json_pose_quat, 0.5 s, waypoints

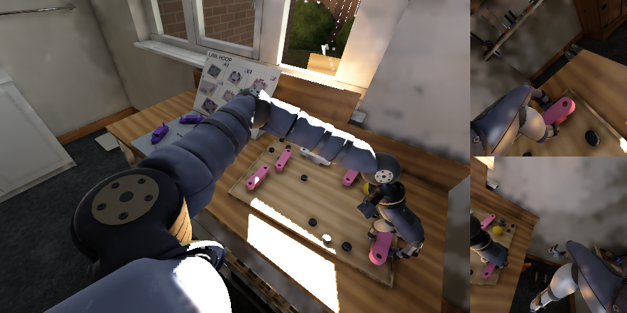R 500 -97 1061, 0 0 -100, 100 0 0, 96, tips 15 -12 123, 21 106 124, 4 106 125, -13 107 122, -28 104 102. L 529 29 773, 0 0 -100, -19 98 0, 32, tips 16 -21 125, 23 -67 125, 6 -69 125, -10 -40 61, -21 -40 55. Head 56 43. Camera 97 68 1282, 41 60 -68, 83 -56 0
{"right": {"position": [0.500, -0.097, 1.061], "rotation": [0.001, -0.707, -0.707, 0.001], "gripper": 0.096, "thumb": [0.015, -0.012, 0.123], "index": [0.021, 0.106, 0.124], "middle": [0.004, 0.106, 0.125], "ring": [-0.013, 0.107, 0.122], "little": [-0.028, 0.104, 0.102]}, "left": {"position": [0.529, 0.029, 0.773], "rotation": [0.001, -0.097, 0.995, -0.001], "gripper": 0.032, "thumb": [0.016, -0.021, 0.125], "index": [0.023, -0.067, 0.125], "middle": [0.006, -0.069, 0.125], "ring": [-0.010, -0.040, 0.061], "little": [-0.021, -0.040, 0.055]}, "head": [0.974, 0.754]}

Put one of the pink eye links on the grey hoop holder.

{"left": {"position": [0.530, 0.028, 0.803], "gripper": 0.017, "thumb": [0.016, -0.031, 0.123], "index": [0.023, -0.063, 0.125], "middle": [0.006, -0.062, 0.124], "ring": [-0.010, -0.041, 0.057], "little": [-0.021, -0.041, 0.052]}, "head": [0.971, 0.755]}
